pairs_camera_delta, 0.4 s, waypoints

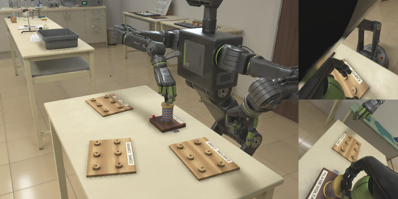R 81 -1 1242, -1 92 39, 37 36 -86, 22, tips 16 29 124, 24 65 125, 6 66 125, -10 43 56, -22 42 51. L 301 119 925, -1 92 39, 13 39 -91, 55, tips 15 -12 124, 24 -81 125, 7 -82 126, -9 -40 66, -21 -39 59. Base. Camera 605, 0 -92 -39

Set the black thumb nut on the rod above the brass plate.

R: position x=+1 y=+1 z=+0 rotation rx=-0.1 ry=+37.2 rz=+15.7 grip=-15 thumb thumb_x=+1 thumb_y=+11 thumb_z=-3 index index_x=-1 index_y=-6 index_z=-1 middle middle_x=+0 middle_y=-8 middle_z=-3 ring ring_x=+0 ring_y=+0 ring_z=+0 little little_x=+1 little_y=-1 little_z=+1 | L: position x=+0 y=+0 z=+0 grip=+1 thumb thumb_x=+0 thumb_y=+1 thumb_z=+0 middle middle_x=+0 middle_y=+0 middle_z=+0 ring ring_x=+0 ring_y=+0 ring_z=-1 little little_x=-1 little_y=+0 little_z=+0 | base forward=+0 left=+0 turn_left=+0.0
